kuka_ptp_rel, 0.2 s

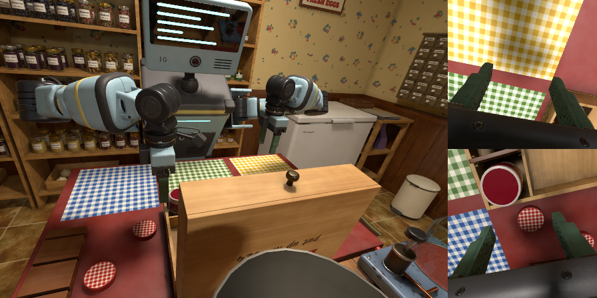R joints 143 29 -92 89 -72 98 -30, 540 -136 135, 0 1 -100, 100 0 0, 70. L joints 148 59 -84 127 -63 102 -17, 374 246 143, 0 -1 -100, 100 1 0, 70. Torso joints 311. Base. Camera 978 -168 468, -83 34 -45, 32 94 11

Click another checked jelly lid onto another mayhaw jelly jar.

R: PTP_REL {A1 -1.93, A2 3.73, A3 -0.85, A4 2.12, A5 -2.47, A6 -1.24, A7 -2.61}
